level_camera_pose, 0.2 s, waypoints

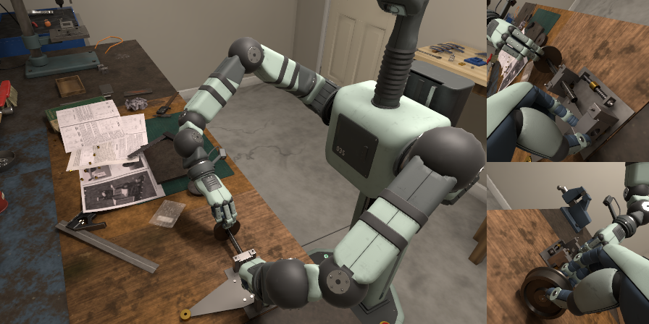R -42 584 542, 12 97 -22, 56 -25 -79, 11, tips 18 29 105, 20 53 105, 4 52 103, -8 34 55. L 34 602 367, 0 100 -1, 46 -1 -89, 8, tips 13 -21 105, 14 -46 104, 5 -38 52, -9 -36 47. Base. Camera 1544, 0 60 80, 100 0 0
R490646386512597478556475421011t500500500i500500500m500500500r500500500 L508650342500600499546499411008t500500500i500500500m500500500r500500500 B500500500

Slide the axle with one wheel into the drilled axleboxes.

R492646382511597477556475421000t500528488i498487495m500489494 L508649343500600500546500411000t504469487i503516491
